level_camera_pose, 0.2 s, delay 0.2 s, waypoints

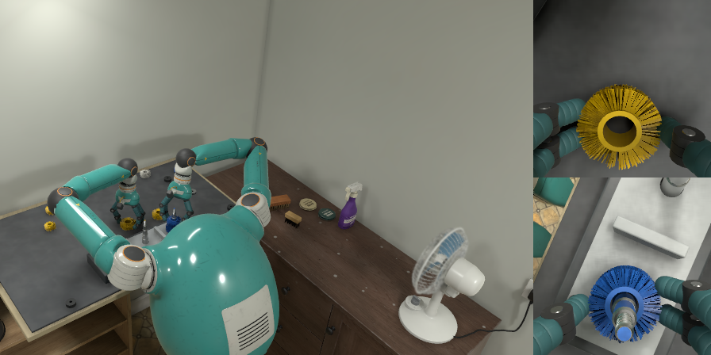R -197 1220 1488, -11 95 -29, -93 0 37, 47, tips 0 -32 145, 12 32 147, -12 33 146. L -380 1296 1539, -2 100 -8, -98 0 21, 50, tips 0 33 145, 12 -33 146, -12 -34 146. Base. Camera 1323, 6 56 83, 99 -11 0
R451805622489595471407500537047t500500500i500500500m500500500 L405824635498600492402500521050t500500500i500500500m500500500 B500500500

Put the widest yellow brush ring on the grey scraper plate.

R448788625488595471407500537066t500489500i500509500m500509500 L405824635498600492403500523036t500487497i500512498m500511498 B500499500
